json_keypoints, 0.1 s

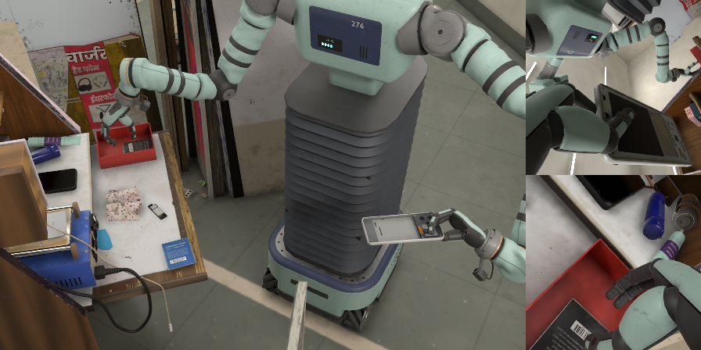R 446 -485 44, -12 13 -98, 69 -71 -17, 41, tips 13 13 105, 18 67 105, 3 66 106. L 446 349 131, 65 -76 8, 72 58 -37, 0, tips 37 -50 93, 17 -33 101, 4 -25 95. Camera 1336 476 1034, -64 -38 -67, -50 87 -1
{"right": {"points": [460.9, -500.1, 162.4, 425.4, -463.3, 49.6, 467.5, -506.7, 38.9], "thumb": [12.5, 12.5, 104.6], "index": [17.7, 66.7, 105.5], "middle": [3.4, 66.4, 105.8]}, "left": {"points": [368.1, 439.4, 120.6, 453.4, 354.6, 126.9, 438.9, 343.0, 134.4], "thumb": [36.6, -50.0, 93.4], "index": [16.5, -32.6, 101.0], "middle": [4.4, -25.4, 94.9]}}

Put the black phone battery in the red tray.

{"right": {"points": [461.6, -500.7, 201.2, 426.1, -463.9, 88.3, 468.2, -507.3, 77.6], "thumb": [12.7, 12.3, 104.6], "index": [18.0, 66.2, 105.4]}, "left": {"points": [368.0, 439.7, 120.6, 453.2, 354.9, 127.0, 438.8, 343.3, 134.5], "thumb": [23.0, -76.1, 70.8], "index": [13.6, -8.3, 80.3], "middle": [4.4, -25.2, 94.8]}}
